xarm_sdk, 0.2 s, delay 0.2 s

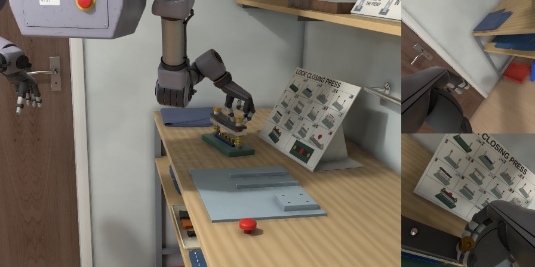R 544 -317 125, -1 0 -100, 34 -94 0, 21, tips 14 29 124, 22 64 125, 5 66 125, -12 43 56, -28 40 51. L 320 340 175, 0 0 -100, -100 0 0, 96, tips 15 12 123, 26 -105 124, 5 -106 125, -16 -106 122, -40 -102 103. Base. Camera -1298 -578 589, 94 20 -27, 21 -98 1
right.set_servo_cartesian([544.1, -317.1, 125.0, -179.9, 0.3, 19.9])
right.set_gripper_position(184)
right.move_thumb(14.5, 29.4, 123.8)
right.move_index(22.0, 64.2, 124.9)
right.move_middle(5.0, 66.2, 125.4)
right.move_ring(-11.8, 42.8, 55.8)
right.move_little(-27.8, 40.3, 50.7)
left.set_servo_cartesian([320.0, 339.9, 174.6, -180.0, 0.1, -90.0])
left.set_gripper_position(850)
left.move_thumb(15.0, 12.0, 123.1)
left.move_index(25.9, -105.4, 124.4)
left.move_middle(5.0, -106.2, 125.3)
left.move_ring(-16.1, -106.4, 121.7)
left.move_little(-39.7, -102.0, 103.2)
base.move(0.0, 0.0, 0.0)

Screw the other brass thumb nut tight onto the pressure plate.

right.set_servo_cartesian([543.9, -316.9, 126.0, -179.9, 0.3, 20.4])
right.set_gripper_position(215)
right.move_thumb(14.7, 27.0, 124.1)
right.move_index(22.1, 66.4, 125.1)
right.move_middle(5.0, 68.5, 125.9)
right.move_ring(-11.7, 42.8, 55.7)
right.move_little(-27.5, 40.0, 51.1)
left.set_servo_cartesian([320.1, 339.9, 174.7, -179.9, 0.1, -90.0])
